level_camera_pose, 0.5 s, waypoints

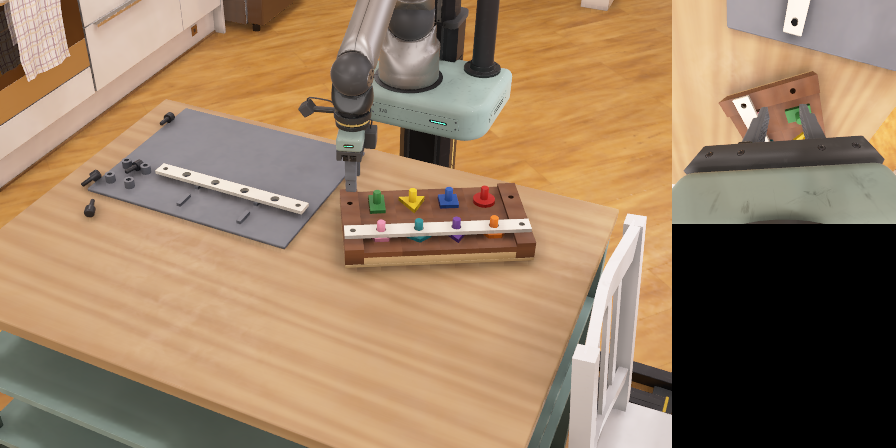R 19 978 1446, 0 100 0, 15 0 99, 44. Camera 1098, -1 60 80, 100 1 0
R505744611500600500515500599044

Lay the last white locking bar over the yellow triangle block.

R460746632500600500535500594044
